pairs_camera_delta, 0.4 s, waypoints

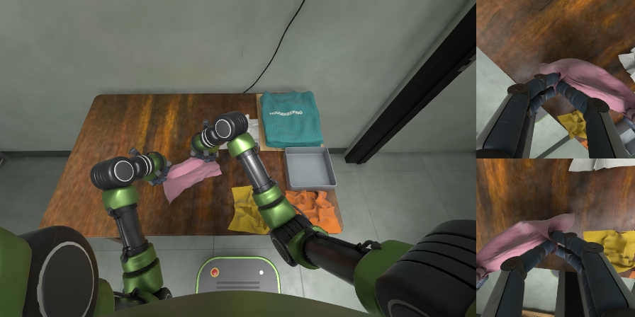R -117 -5 786, -12 35 93, 98 -7 16, 0, tips 0 -9 145, 12 3 147, -12 3 147. L -261 60 748, -7 32 95, 69 -67 27, 0, tips 0 9 146, 12 -4 147, -12 -4 148. Base. Head 0 60. Camera 919, 0 -50 -87

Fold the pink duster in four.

R: position x=-24 y=-25 z=+47 rotation rx=-1.4 ry=-0.8 rz=-1.7 thumb thumb_x=+0 thumb_y=+11 thumb_z=-5 index index_x=+0 index_y=-9 index_z=-4 middle middle_x=+0 middle_y=-8 middle_z=-4 | L: position x=-24 y=-25 z=+47 rotation rx=-1.1 ry=+2.0 rz=+1.2 thumb thumb_x=+0 thumb_y=-12 thumb_z=-5 index index_x=+0 index_y=+11 index_z=-5 middle middle_x=+0 middle_y=+11 middle_z=-5 | base forward=+0 left=+0 turn_left=+0.0 | head pan=+0.2 tilt=+0.0
